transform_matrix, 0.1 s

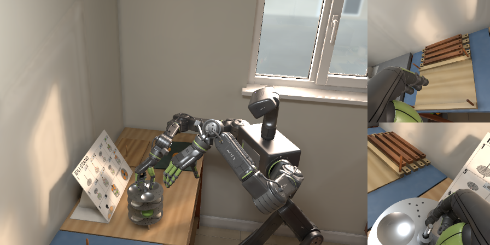R 570 -94 181, 3 38 -92, 100 -4 1, 19, tips 15 23 124, 15 71 125, 7 44 74, -10 40 66, -21 39 59. L 502 203 422, 0 0 -100, -100 0 0, 96, tips 15 12 123, 21 -106 124, 4 -106 125, -13 -107 122, -28 -104 102. Base. Camera 869 1217 1194, -30 -84 -45, -94 33 3
right matrix: 0.034 0.999 0.027 0.570 0.924 -0.042 0.380 -0.094 0.380 0.012 -0.925 0.181; gripper: 0.019; thumb: 0.015 0.023 0.124; index: 0.015 0.071 0.125; middle: 0.007 0.044 0.074; ring: -0.010 0.040 0.066; little: -0.021 0.039 0.059
left matrix: 0.001 -1.000 -0.003 0.502 -1.000 -0.001 0.000 0.203 0.000 0.003 -1.000 0.422; gripper: 0.096; thumb: 0.015 0.012 0.123; index: 0.021 -0.106 0.124; middle: 0.004 -0.106 0.125; ring: -0.013 -0.107 0.122; little: -0.028 -0.104 0.102
base: 0.000 0.000 0.000

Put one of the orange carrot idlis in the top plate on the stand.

right matrix: 0.035 0.999 0.027 0.566 0.924 -0.042 0.380 -0.102 0.380 0.011 -0.925 0.188; index: 0.015 0.070 0.125; little: -0.021 0.039 0.060
left matrix: 0.001 -1.000 -0.002 0.502 -1.000 -0.001 0.000 0.203 0.000 0.002 -1.000 0.422
